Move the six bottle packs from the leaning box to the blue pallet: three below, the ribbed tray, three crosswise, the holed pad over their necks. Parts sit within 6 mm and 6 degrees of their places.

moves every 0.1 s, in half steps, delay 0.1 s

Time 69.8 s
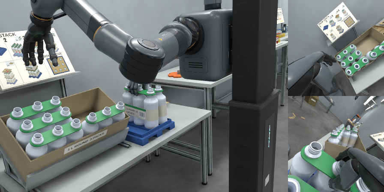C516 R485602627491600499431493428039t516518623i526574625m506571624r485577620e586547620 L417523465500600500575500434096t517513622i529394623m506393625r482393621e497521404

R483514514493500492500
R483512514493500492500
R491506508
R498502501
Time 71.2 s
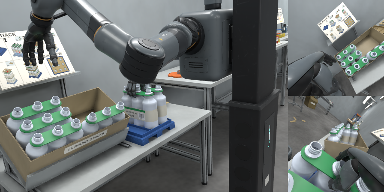C516 R482606629497600494431493428044t516515623i526577625m506573624r484579620e578546618 L417523465500600500575500434096t517513622i529394623m506393625r482393621e497521404

Ri501511500m500514500r499510501
Rt500494500r499506500
hold
hold
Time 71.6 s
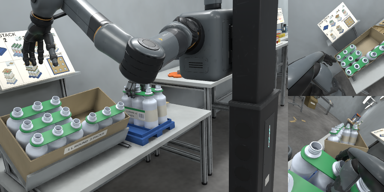C516 R482606629497600494431493428068t516504623i527589625m506588624r484590621e578546618 L417523465500600500575500434096t517513622i529394623m506393625r482393621e497521404

R500494500
R500466500e506484510
R500434497500502500500e513472518
R499408490500506500500
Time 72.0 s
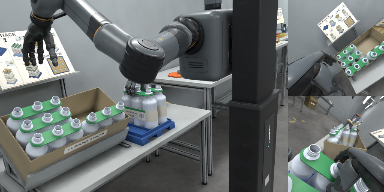C516 R482601629497600494431493428069t516504623i527589625m506589624r484590621e578545619 L417523465500600500575500434096t517513622i529394623m506393625r482393621e497521404

R498398473501514502500
R491402441503532503500
R486412411502548506500
R483422395504556507500
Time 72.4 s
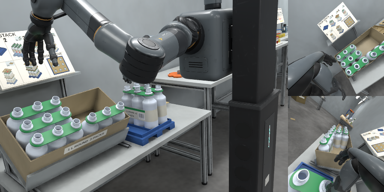C516 R480579620494600496419493442069t516504623i527589625m506589624r484590621e586539623 L417523465500600500575500434096t517513622i529394623m506393625r482393621e497520404

R479430388504560510500
R475444386501560513500
R471458387500560516500
R467476389502558517500e434556464
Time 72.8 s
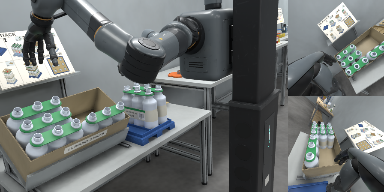C516 R475565596486599503403487482069t516504623i527589625m506589624r484590621e591540624 L417523465500600500575500434096t517513622i529394623m506393625r482393621e497520404

R463490387504558520500e414566447
R460510387506558522500
R457530386505558524500
R454554389505556524500
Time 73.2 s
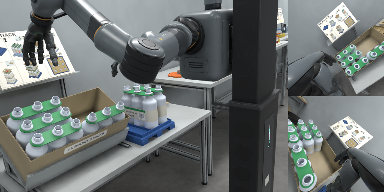C516 R466564572475596514407472524069t516504623i527589625m506589624r484590621e573552613 L417523465500600500575500434096t517513622i529394623m506393625r482393621e497521404

R451572394507552526500e414542392
R451586404508546525500e427530391
R456590425508536522500e446522398
R463578455506524516500e468514427
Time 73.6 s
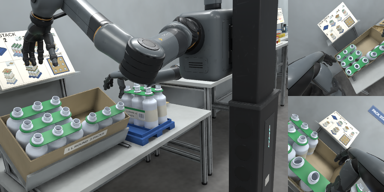C516 R456580550466589529428455553069t516504623i527589625m506589624r484590621e555562590 L417523465500600500575500434096t517513622i529394623m506393625r482393621e497521404

R474560485502512509500
R487534501
R497512503498500501500
hold
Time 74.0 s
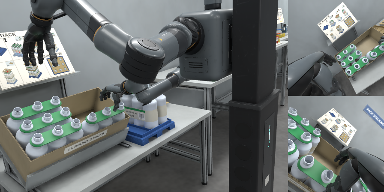C516 R451590546463587534436450558069t516504623i527589625m506589624r484590621e550564579 L417523465500600500575500434096t517513622i529394623m506393625r482393621e497521404

hold
R492518509
R483540520500498500500
R478552524
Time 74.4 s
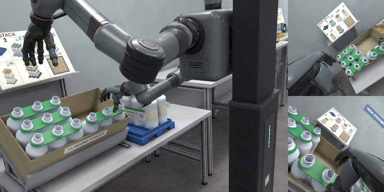C516 R450593548463587534436450558069t516504623i527589625m506589624r484590621e550564579 L417523465500600500575500434096t517513622i529394623m506393625r482393621e497521404

R479552521t500505500i500497500m500497500r500496500
R482542516t500508500i500495500m500495500r501494500
R488528511498500501500i500495500
R494516508t500506500i500495500m500495500r501495500
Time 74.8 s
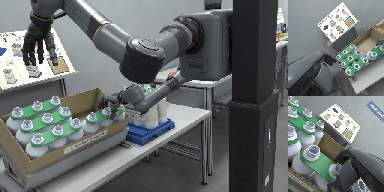C516 R445604552463587533435450558060t516509623i527586625m506586624r484585620e550565577 L417523465500600500575500434096t517513622i529394623m506393625r482393621e497521404

R498508504t500500501i500495500m500495500r500495500
R500504503i500495500m500495500r500495500
Ri500495500m500495500r500495500e495494504
Ri500495500m500495500r500501500
